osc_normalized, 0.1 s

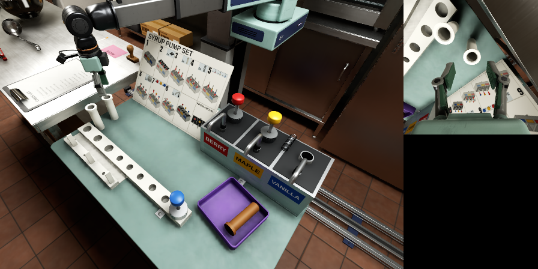R -193 -769 154, 0 0 -100, -76 64 0, 58. Base. Camera 497 -1040 634, -42 52 -75, 76 65 2

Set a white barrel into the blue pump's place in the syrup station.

[-0.005, -0.001, -0.046, 0.000, 0.000, 0.000, -0.22, 0.000, 0.000, 0.000]
